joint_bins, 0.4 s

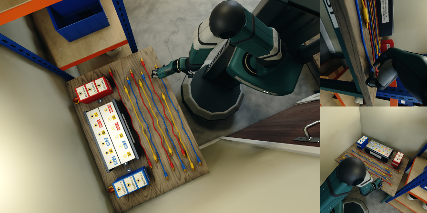R joints 66 41 139 -58 -47, 233 -430 9, -22 -59 -78, 86 -50 13, 11, tips 17 29 106, 17 65 107, 6 44 74. Torso joints 657. Base. Camera 522 -269 1032, -11 -6 -99, -42 91 -1

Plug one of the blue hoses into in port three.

128 133 126 126 128 28 128 129 128 129 126 128 128 128 128 128 128 128 128
